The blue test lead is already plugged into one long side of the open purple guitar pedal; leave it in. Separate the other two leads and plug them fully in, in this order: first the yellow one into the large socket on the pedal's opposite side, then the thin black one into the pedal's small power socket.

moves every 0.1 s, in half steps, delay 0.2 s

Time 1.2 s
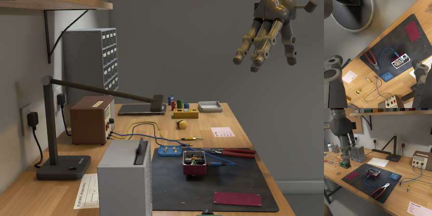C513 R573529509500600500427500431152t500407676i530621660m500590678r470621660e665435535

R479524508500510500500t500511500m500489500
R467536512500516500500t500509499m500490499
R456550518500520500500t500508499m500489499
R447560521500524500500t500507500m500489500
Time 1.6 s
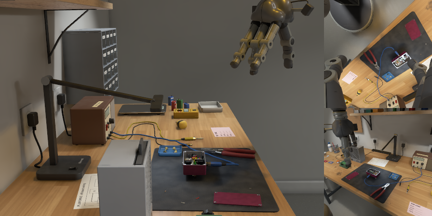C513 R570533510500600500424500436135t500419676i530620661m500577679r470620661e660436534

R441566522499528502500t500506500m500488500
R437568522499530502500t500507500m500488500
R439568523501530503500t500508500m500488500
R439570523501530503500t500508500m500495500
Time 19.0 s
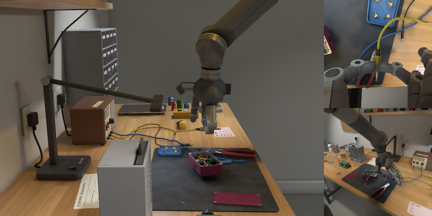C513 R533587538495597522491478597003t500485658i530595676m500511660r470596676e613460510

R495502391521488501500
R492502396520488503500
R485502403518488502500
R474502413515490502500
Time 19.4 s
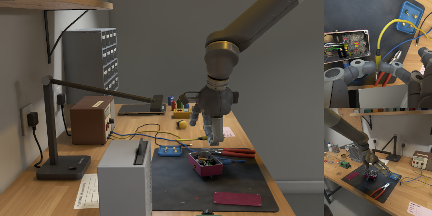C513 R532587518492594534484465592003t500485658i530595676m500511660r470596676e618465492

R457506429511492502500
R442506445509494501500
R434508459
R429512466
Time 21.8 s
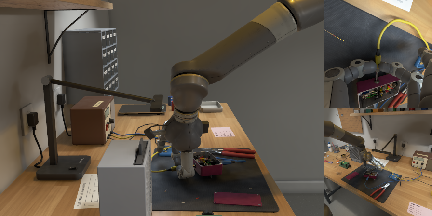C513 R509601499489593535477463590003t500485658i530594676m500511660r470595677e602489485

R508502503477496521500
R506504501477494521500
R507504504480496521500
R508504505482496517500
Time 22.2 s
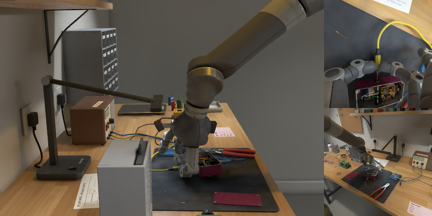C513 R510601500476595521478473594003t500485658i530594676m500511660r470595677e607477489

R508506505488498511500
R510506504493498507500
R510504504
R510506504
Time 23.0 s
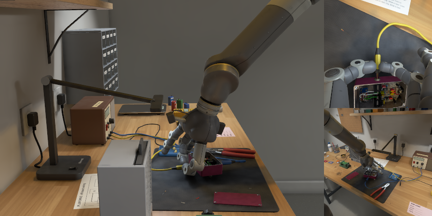C513 R513600500466593512478480596004t500485658i530594676m500511660r470595677e610470495

hold
hold
hold
R503506502505502492500
R502504501512504484500
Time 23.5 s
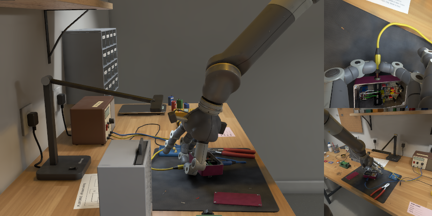C513 R513600500466593511478480596004t500485658i530594676m500511660r470595677e610470495

R500504500514504481500
R500502500512504481500t500512493m500479487
R502500501507504488500t500504498m500492496
Rt500499500m500501500
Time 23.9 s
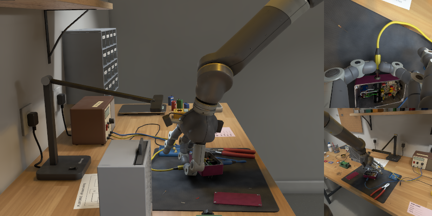C513 R513601500478596519478476594003t500485658i530594676m500511660r470595677e607476491

Rt500498500m500502500
Rt500496500m500503500
Rt500495500m500504500
Rt500492500i500514493m500508499r500515492
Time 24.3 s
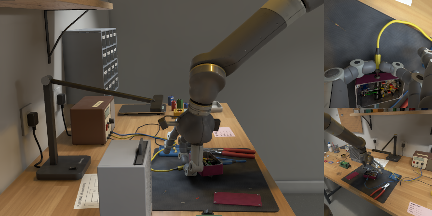C513 R514600501482596522478474594007t500483658i530594676m500513660r470595677e607477490

Rt500496500i500520489m500506500r500521488
Ri500517490r500520487
Ri500515490r500516488
Rt500501500i500512492r500509492
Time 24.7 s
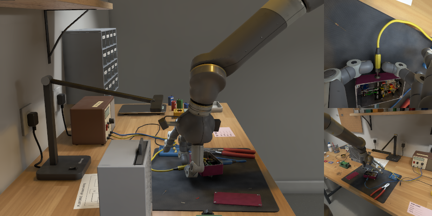C513 R514601501482596522478474594020t500477658i530611667m500520660r470614666e607477490

Ri500509493r500510491
Ri500505495r500508493
Rr500506495
Ri500505496r500504497
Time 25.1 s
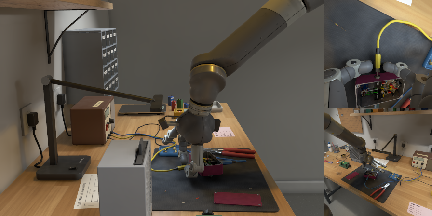C513 R514601501481596522478474594019t500478658i530620661m500520660r470620661e607477490

Rt500496500i500505496m500504500r500502498
R501496498t500487500m500513500
R501492498t500483505i500503497m500520509
R501488498t500479515m500523517
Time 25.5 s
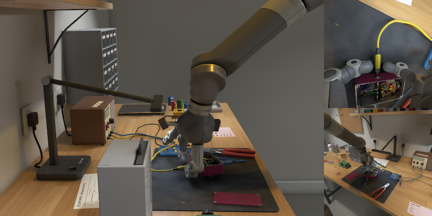C513 R514600500482596522478474594027t500474658i530623658m500524660r470624658e607477490

R504484498t500474517m500527516
R505478496t500471512m500527509
R505472496t500470505m500527502
R507470493501500498500t500472501m500523500
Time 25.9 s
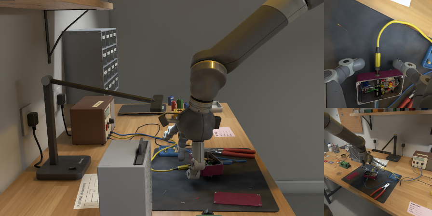C513 R514597500481596522478474594086t500446674i530624657m500556678r470624657e609475490

R510468487t500481500
R513466482504500498500
R517466480505500496500
R522470483505504496500m500501500
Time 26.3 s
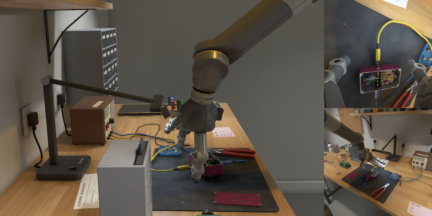C513 R516591498482596522478474594134t500420676i530624657m500578678r470624657e612471489

R528474489506508494500
R534480498506514494500
R538486507506518494500
R540494515505520492500
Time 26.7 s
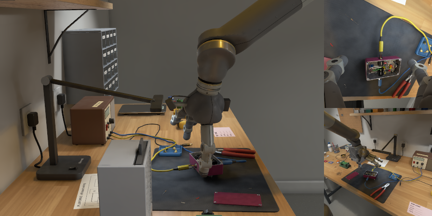C513 R521584495486595527481471594137t500419676i530624657m500579678r470624657e617469487

R540496520504522493500
R533500518503524495500
R525498516502528497500
R510500514498530499500
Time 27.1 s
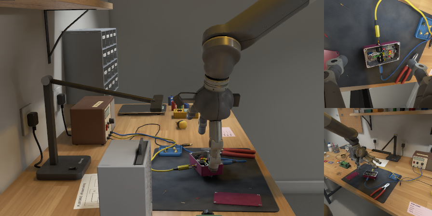C513 R530583498495595531495468595138t500418676i530624657m500579678r470624657e619468485

R501502510497532501500
R496502510494532501500
R494502506493532503500
R492502505492534505500
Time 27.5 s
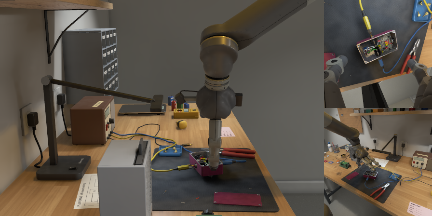C513 R532583501502595531517470594138t500418676i530624657m500579678r470625657e617470486

R493502507494534506500
R491500506495534504500
R491500506493534503500
R491502506492532505500
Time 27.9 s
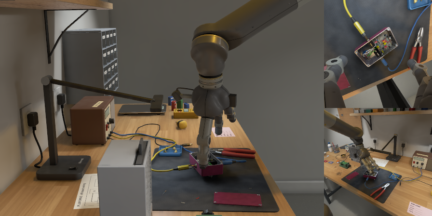C513 R530583502507597524545476586138t500418676i530624657m500579678r470625657e614472486

R491504506492532505500
R491504504494534506500
R487506502495534504500
R484506499493532503500
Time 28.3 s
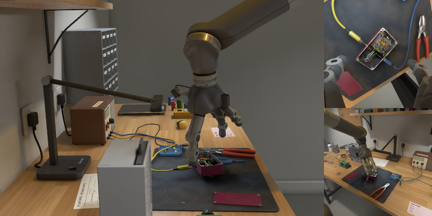C513 R529584503509598518564481575138t500418676i530624657m500579678r470625657e612474487

R481508500492532505500
R483510501494534506500
R482510498494534506500
R482510498492532505500
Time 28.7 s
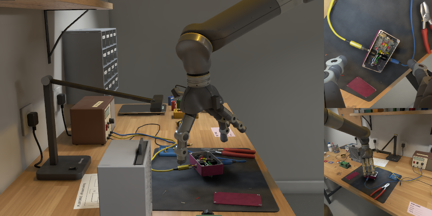C513 R525586503509599511581486557138t500418676i530624657m500579678r470625657e608477488

R484510499492532505500
R486508500495528504500
R488506497495522504500
R491506499496516502500
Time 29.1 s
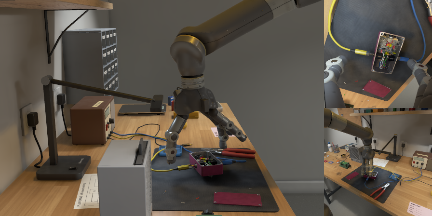C513 R521588502508600504593491535138t500418676i530624657m500579678r470625657e605480488

R494504501499510502500
R497500501499506502500
hold
hold
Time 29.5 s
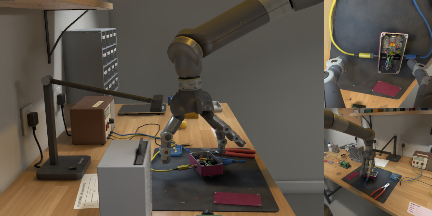C513 R519589502506600501597494524138t500418676i530624657m500579678r470625657e605481489

hold
R502508501502500497500
R502518501501500494500
R502526501501500491500
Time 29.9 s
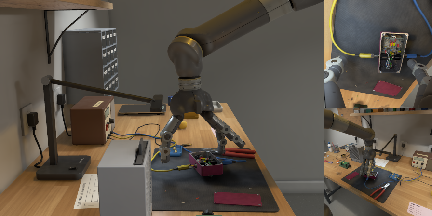C513 R519590502507600502597493524138t500418676i530624657m500579678r470625657e604481488

R501528503502502489500
R499526502504502490500
R500522500503500492500
R500516500501500494500
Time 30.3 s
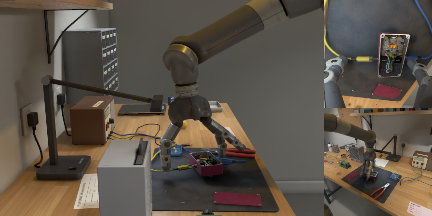C513 R520595502513599503596486523138t500418676i530624657m500579678r470625657e600487489

R502514501
R502514501
hold
hold
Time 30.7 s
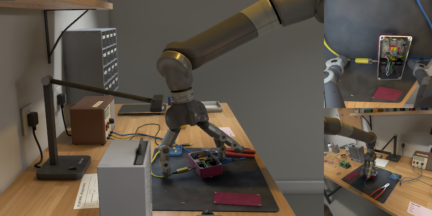C513 R519596502517598504596482522138t500419676i530624657m500580678r470625657e598490489

hold
Rm500498501
hold
hold
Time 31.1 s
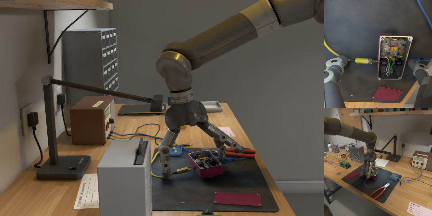C513 R519596502517598504596482522138t500419676i530624657m500581677r470625657e598490489

hold
Rm500497501
Rm500496502
hold
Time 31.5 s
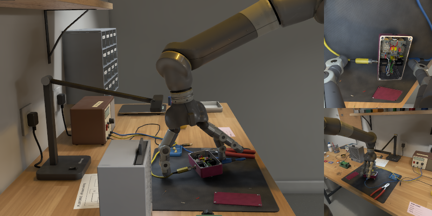C513 R519596502517598504596482523139t500419676i530624657m500581677r470625657e598490489

Rt500505500m500491501
Rt500511500m500487500
Rt500511500
Rt500502501m500484501
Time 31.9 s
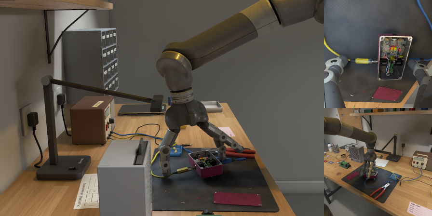C513 R519597502517598504596482523137t500420675i530624657m500580676r470625657e598490489

Rm500493503
Rt500510503i500497503m500479504r500497503
Rt500523504i500493506m500462504r500493506
Rt500534503i500493506m500444499r500493506
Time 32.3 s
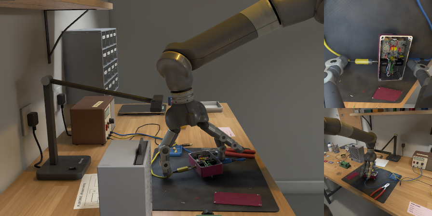C513 R519597502517598504596482523135t500421675i530624657m500578677r470624657e598490489

R502510501t500532502i500492506m500448497r500492506
Ri500492506m500448497r500492506
Rt500531501i500492506m500448496r500492506
Rt500532501i500492505r500492505
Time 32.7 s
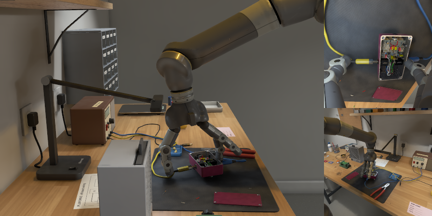C513 R519596502517598504596482523122t500426677i530615665m500572678r470615665e598490489

Rt500532500i500492505m500447495r500492505
Rt500532500i500492505r500493505
Rt500532500i500492505m500446495r500492504
Rt500532500i500493504r500495503
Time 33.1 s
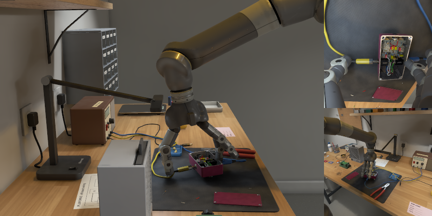C513 R519596502517598504596482523122t500427677i530605671m500572678r470606671e598490489

Ri500496502r500500499
Rr500498501
Rt500531500i500498500
Ri500498501r500495502
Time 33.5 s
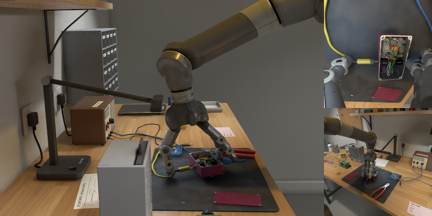C513 R520596502518598504596482523116t500432677i530599675m500571678r470601674e598490489

Ri500497501r500497501
Ri500497501r500498501
Rr500497501
hold
hold
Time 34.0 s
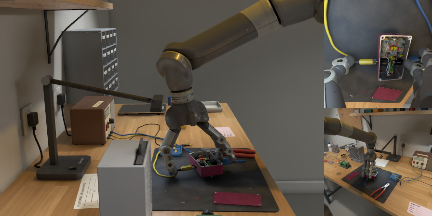C513 R520596502518598504596482523113t500434677i530595676m500571678r470596676e598490489

hold
hold
hold
hold
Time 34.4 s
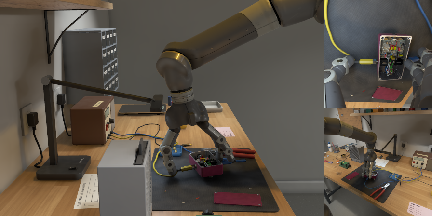C513 R520596502518598504596482522114t500433677i530594676m500571678r470594676e598490489

hold
hold
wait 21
R502512501500500504500
R502510501499500506500
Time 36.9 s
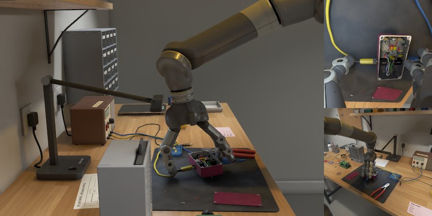C513 R520596502518598504596482522113t500433677i530594676m500570678r470594676e598490489

R502510501499498506500
R500510500499498506500
R500510500
R500510500500500504500
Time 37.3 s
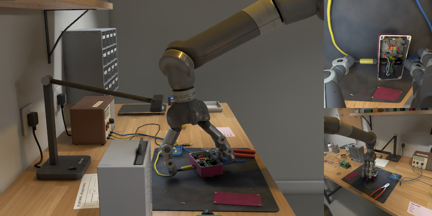C513 R520596502515599504596485523113t500433677i530594676m500570678r470594676e599488489

R500510500499500506500
R500508500
R500508500
R500508500500500504500
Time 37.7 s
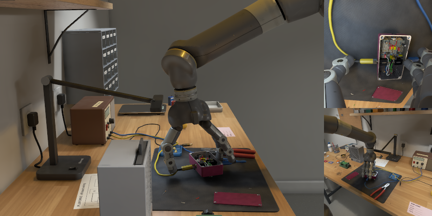C513 R520596502513599503596487523113t500433677i530594676m500570678r470594676e600487489

R500508500499500506500
R500508500
R500508500500500504500
hold
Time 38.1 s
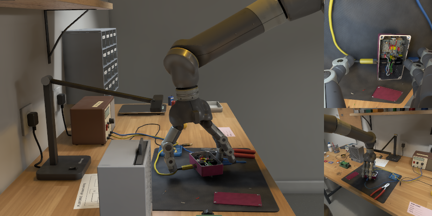C513 R520595502511599503597489523113t500433677i530594676m500570678r470594676e601486488

hold
hold
hold
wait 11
R498508499r500501500
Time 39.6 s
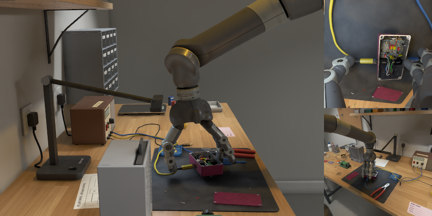C513 R520595502511599503597489523113t500433677i530594676m500570678r470594676e601485488

R500506500t500518501i500507497m500460499r500507497
R501504498t500502501i500520489m500485502r500517491
R501500498t500489499m500505501r500523486
R501498498t500488499i500519487m500508500r500521486
R503496499t500489498i500515489m500509499r500515488
R502488501t500493499m500506499r500509493
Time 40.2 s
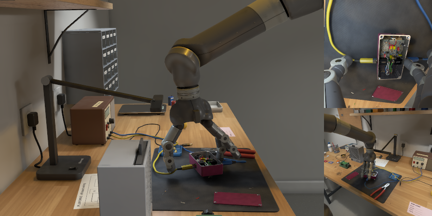C513 R520595502510599503597489523124t500425677i530614665m500573679r470616664e602485488

R503478502499498502500t500498499m500502499
R506472506499496502500t500501500
R509470512500494500500t500507500m500495500
R511472523500490500500t500513500m500487500
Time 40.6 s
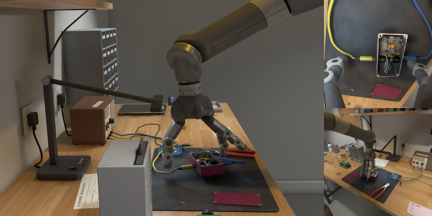C513 R521590503509600503596491525134t500420676i530624657m500578678r470625657e604481489

R513472532497484501500m500487500
R517478541497480501500m500487500
R516484546500476500500t500505500m500487500
R513490543500474500500t500504500m500487500
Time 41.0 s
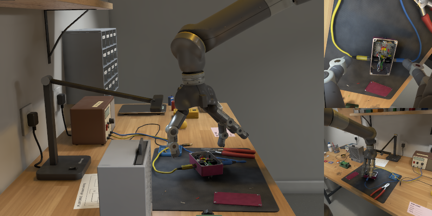C513 R525585511508600502592492537108t500431676i530624657m500563678r470625657e607475492

R510494541498472499500t500506500m500487501
R506498544497472501500t500508500m500487497
R502500542499472502500t500510500m500488492
R502502539499472502500t500510500m500488486e498494518
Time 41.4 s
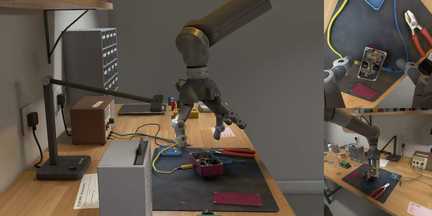C513 R526584519507600503584492554090t500436676i530624657m500549678r470625657e607470498

R503502537499472502500t500510500m500488485e498494518
R504502540499472502500t500509500m500489490
R504500540499472502500t500511494m500490495
R505504538498472499500t500512489m500491499
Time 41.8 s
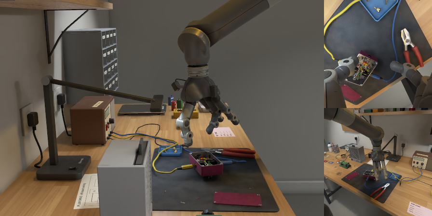C513 R527584529505600503568494573060t500448676i530624657m500531661r470625657e607468503

R503502537498472499500t500512485m500495500
R502502539499472502500t500513486m500495500
R502502539499472502500t500510491m500495500
R502502539499472502500t500507496
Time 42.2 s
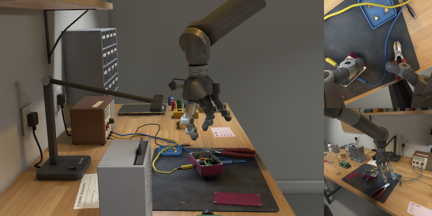C513 R527585537504600503550495586036t500465660i530624657m500524660r470625657e606466509

R502502539499472502500t500505499
R504500540499474502500t500505501
R504502540497474501500t500508501
R502502539497472501500t500506501
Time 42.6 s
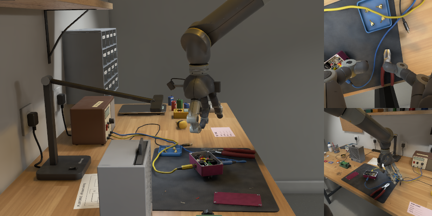C513 R528585545502600503531497595026t500471658i530624657m500521660r470625657e605464516

R500504538499472502500t500502500
R499506535499476502500t500500499i500499501m500496499r500498502
R497508531500478500500t500502500i500500499m500500499r500499500
R491512530500480500500t500502499i500499501m500497499r500499501
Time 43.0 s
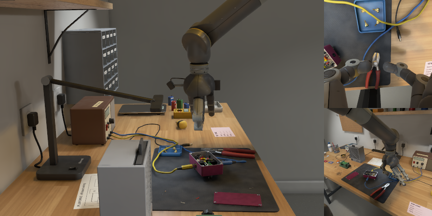C513 R528587553501600502511498599020t500475658i530624657m500519660r470624657e604463522

R489516526499482502500t500502500i500501499m500502500r500501499
R487518525499484502500r500504496
R485520521499486502500m500502501r500503497
R483520520499486502500
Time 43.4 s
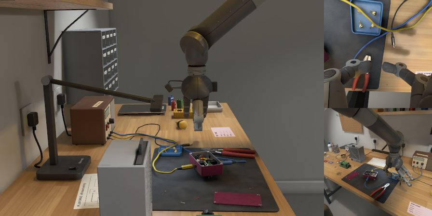C513 R525590559501600501497499600020t500477658i530624657m500520660r470623659e601466527

R482520522500486500500r500503497
R483520520498486499500
R483520520499488502500
R485520521499488502500
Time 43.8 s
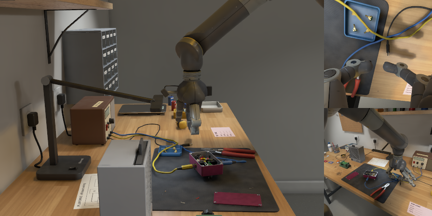C513 R521594563501600501488499599020t500477658i530625657m500521660r470622659e597470531

R485518517499488502500
R488516516499490502500
R490512513499492502500
R494508510500494500500
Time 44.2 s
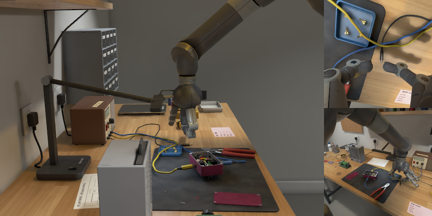C513 R518599567500600500478500598020t500477658i530625657m500521660r470622659e594474535

R495506504500496500500
R497504501
hold
R502498501
